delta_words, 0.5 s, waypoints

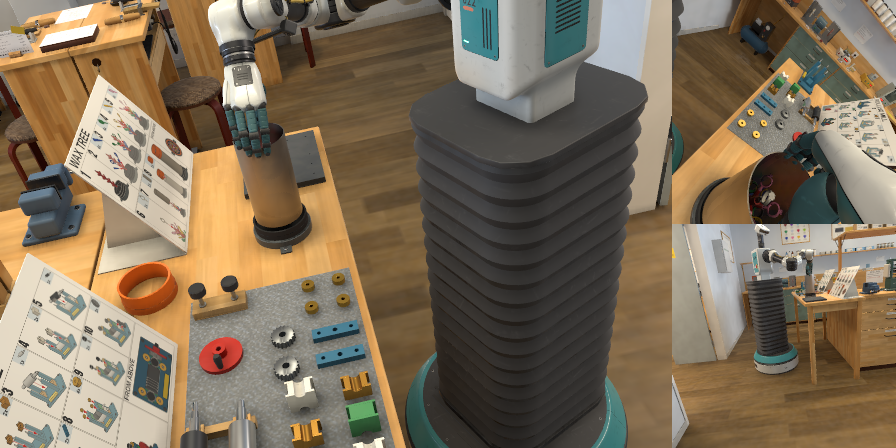R -238 577 1057, -6 100 0, 15 0 -99, 93, tips 14 -10 124, 21 97 125, 4 99 125, -12 96 122, -28 90 109. Base. Camera 1657, -10 60 79, 99 16 0

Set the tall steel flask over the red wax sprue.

R down 12 close 15t500544502i498472500m502482500r501493501l500501500 B500500500
